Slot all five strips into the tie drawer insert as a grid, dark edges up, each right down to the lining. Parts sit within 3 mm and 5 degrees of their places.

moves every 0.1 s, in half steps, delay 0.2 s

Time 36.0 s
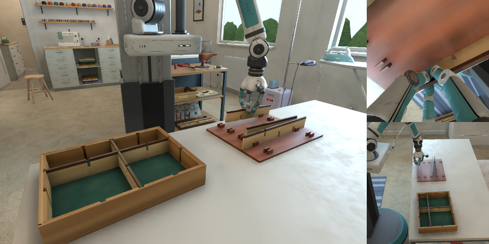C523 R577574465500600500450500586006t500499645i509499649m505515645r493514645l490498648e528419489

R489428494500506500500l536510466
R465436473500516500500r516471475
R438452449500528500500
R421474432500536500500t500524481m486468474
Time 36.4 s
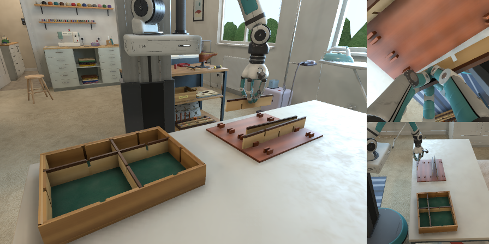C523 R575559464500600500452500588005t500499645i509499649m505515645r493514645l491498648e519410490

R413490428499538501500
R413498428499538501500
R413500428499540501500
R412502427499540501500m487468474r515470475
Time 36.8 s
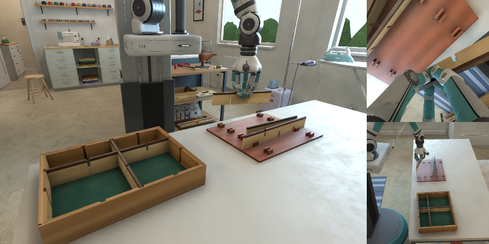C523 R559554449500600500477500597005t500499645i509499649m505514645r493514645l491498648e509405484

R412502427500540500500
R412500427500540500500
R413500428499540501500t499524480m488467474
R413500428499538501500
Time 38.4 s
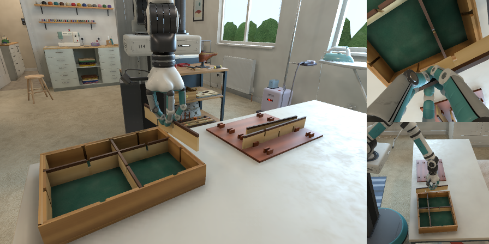C523 R486555385500600500581500559005t500498645i509498649m506514645r493514645l491498648e473412452

R486520492
Rt499525479r511470477
Rt499525479m492467477
R500500503t499525479m493467477
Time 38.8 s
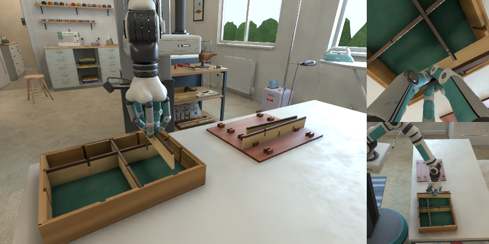C523 R480560380499600500586500550005t500498645i509498649m506514645r493513645l491498648e471416449

Rt499526479
R499500501499500499500t499526479r510470477
R500502503494496500500t499526479
R499504504492494500500t499526479m494467477r510470478
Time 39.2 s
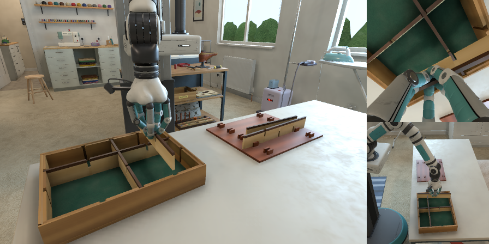C523 R480560379500600500586501551005t500498645i509498649m506514645r493513645l491498648e471416449

R500506506493494501500t498526479
R499506504494496500500t498526479
R499510501497498500500t498526478r509470478
R499514501t498526478m495467478
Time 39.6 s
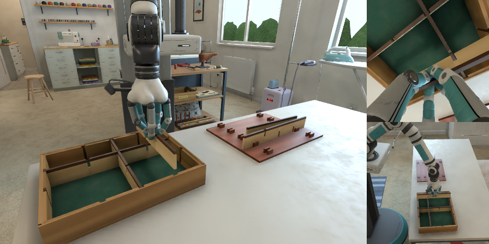C523 R480561380499600495584504554005t500498645i509498649m506514645r493513645l491497648e472415449

R499516501t498526478
R499518504t498526478
R497520503t498526478
R499522501t498526478m496466478
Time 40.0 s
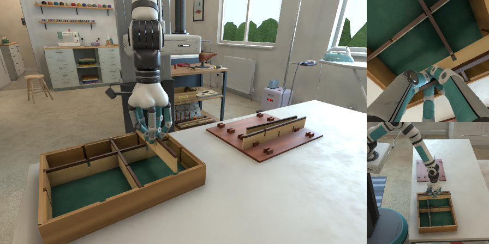C523 R480564380499600494584504554005t500498645i509498649m506514645r492513645l491497648e472417448

R499526501t498526478r508470479
R499528501t498526478
R499528501t498526478
R499528504t498526478m497466478
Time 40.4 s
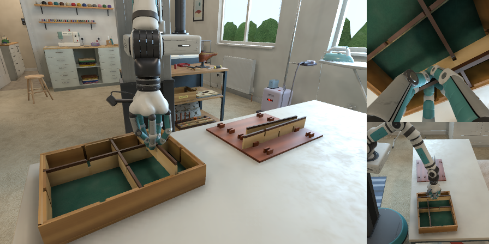C523 R480570379499600494584504554005t500498645i509498649m506514645r492513645l491497648e472421445

R499524504t498526478
R497522503t498527478m497466479r507470479
R497518503t498527478
R497516503t498527477
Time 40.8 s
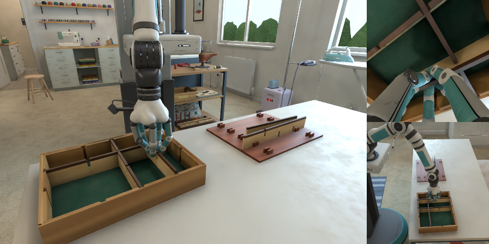C523 R480575380499600494584504554005t500498645i509498649m506514645r492513645l491497648e473424442

Rt498527477m498466479
Rt498527477
Rt498527477
Rt498527477r506470480
Rt499511492i477506483m502485492r501488493l519506485
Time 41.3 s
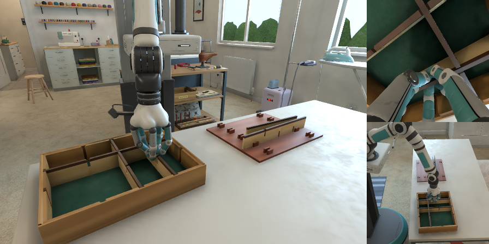C523 R480577380499600495584504554005t500498645i509498649m506514645r492513645l491497648e473426441

Rt500495500i506497501m504505500r496505500l494498501
Rt500494500i506497501l494498501
Rt500497501i506497501m504505500r496505500l493498501
Rt500501500i506497500m505505499r496505499l493498500
Rt500500501i507498500m506506500r495506500l493498500
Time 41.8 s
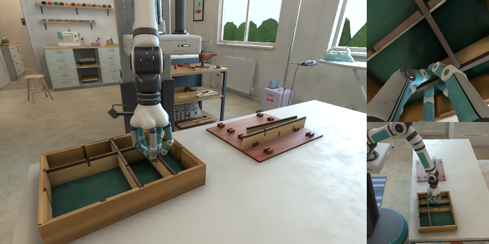C523 R480577380499600494584504554016t500494645i515495650m510518645r489518644l485495649e473426441

Rt500498501i507498500m504503502r496503502l497499499
Rt500496501i504499499l500500498
Rt500497501i500500498m501499501
Rt500498501i498501497r500499501
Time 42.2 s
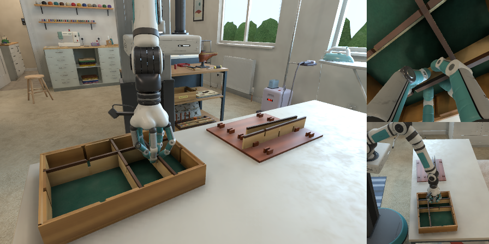C523 R480577380499600494584504554025t500492646i522493649m515523646r484522645l480494648e473426441

hold
Ri499500499m500499500
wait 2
R499492501
R500480503
R500462503
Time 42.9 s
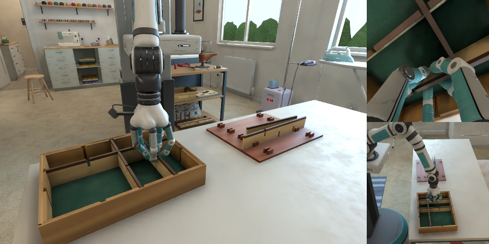C523 R480576380499600494584504554026t500490647i519494646m515521646r484522646l481494647e473425442

R503446506500502500500
R530440515500514500500
R561444527500530500500
R589464538503542500500
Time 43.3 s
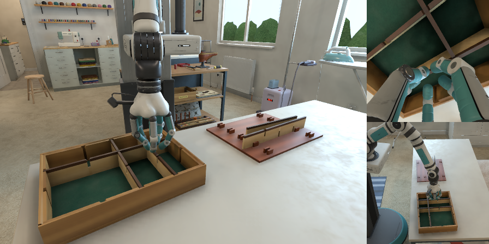C523 R483566381499600494586504550026t500490647i519494646m515521646r484522646l481494647e474418447

R603484543503548500500
R610498548501550499500
R610500548501552499500
R610502548503554497500
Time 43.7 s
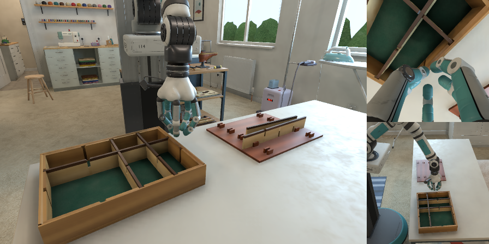C523 R504561389497600496598504519026t500490647i519494646m515521646r484522646l481494647e485414454

R610502548501554496500
R608500548500554497500
R608500548500552497500
R609500546501552496500
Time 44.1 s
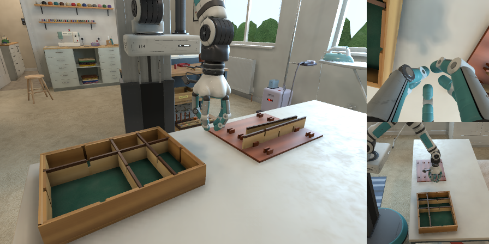C523 R528561399497600498598503480026t500490647i519494646m515521646r484522646l481494647e497415458

R609500546503554497500
R609500546500554497500
R608500548500552497500
R608502548501552496500
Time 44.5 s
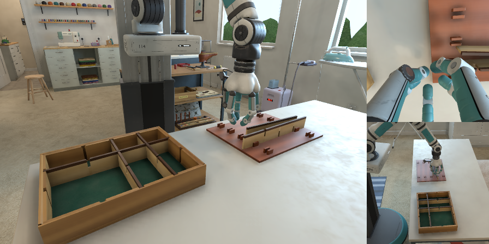C523 R552561409498600499583502444026t500490647i519494646m515521646r484522646l481494647e509418463

R606504546501552496500
R592514541500546497500
R572522532499536499500
R540526520500520497500
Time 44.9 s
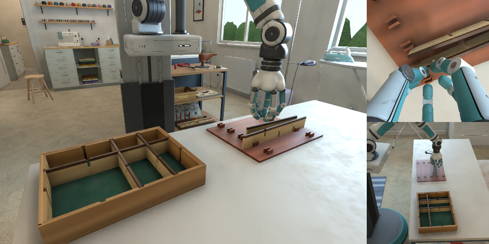C523 R575563418499600500558501418026t500490647i519494646m515521646r484522646l481494647e520424468

R513520510500508497500
R497512503
R496504501
hold
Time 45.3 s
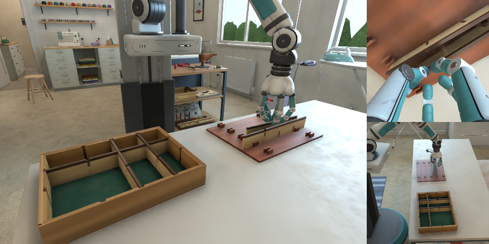C523 R580567421500600500550500413026t500490647i519494646m515521646r484522646l481494647e523428469

hold
R497510503
R496522504
R496526504
R497522503
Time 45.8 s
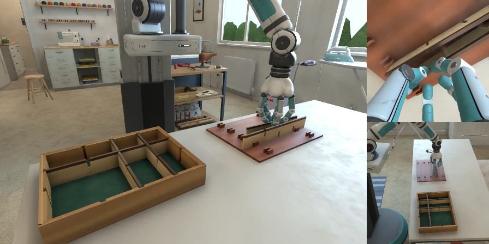C523 R580569421500600500550500413026t500490647i519494646m515521646r484522646l481494647e524429468

R497516503
R497512503
R496510501
R496512501
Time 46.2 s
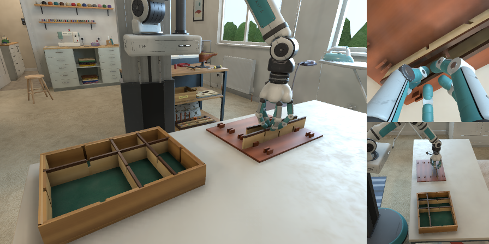C523 R580573421500600500550500413026t500490647i519494646m515521646r484522646l481494647e525432467

R499512501
R499510501
R497504503
hold
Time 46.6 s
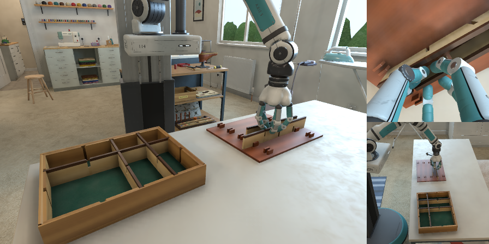C523 R580576421500600500550500413026t500490647i519494646m515521646r484522646l481494647e526434466

hold
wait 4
R496500501
hold
hold
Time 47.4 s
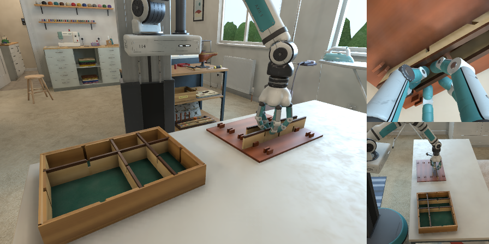C523 R580576421500600500550500413026t500490647i519494646m515521646r484522646l481494647e526434466

hold
R499500501t500504500i497501500m498498500r502498500l503501500
R500500500t500505500i496502500m498496500r503496500l505501500
Ri496502500m498496500
Rt500503499i495502500m497496500r503496500l505502500
